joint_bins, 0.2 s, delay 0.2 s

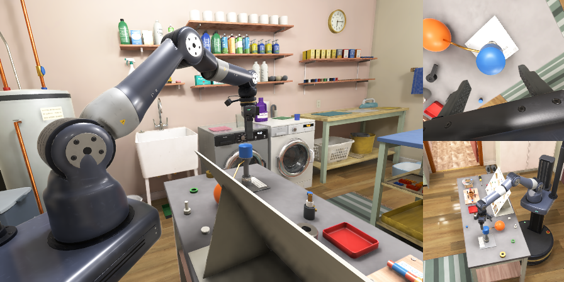R joints 19 59 40 0 81 50, 654 -198 1041, 0 0 -100, 93 36 0, 85. Torso joints 578. Base. Camera -183 -409 1216, 88 41 -23, 41 -91 -7

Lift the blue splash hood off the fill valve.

127 131 135 128 118 129 197 128 128 128 128
